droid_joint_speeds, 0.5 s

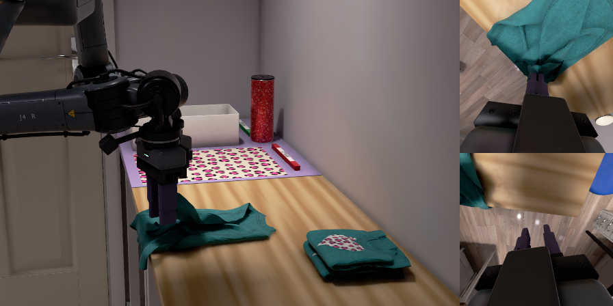R joints -33 -7 6 137 -10 -103 -27, 237 -253 151, 1 0 -100, 47 -88 0, 30. L joints 1 14 -65 113 33 -102 84, 236 0 101, 0 0 -100, 77 -64 0, 3. Torso joints 626. Base. Camera 298 -1395 595, 5 96 -28, 100 -5 1

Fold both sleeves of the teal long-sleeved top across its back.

[0.00, 0.00, 0.00, 0.00, 0.00, 0.00, 0.00, 0.68, -0.03, 0.11, -0.07, 0.05, 0.23, 0.07, 0.47, 1.00, 0.000, 0.000, 0.000, 0.000]
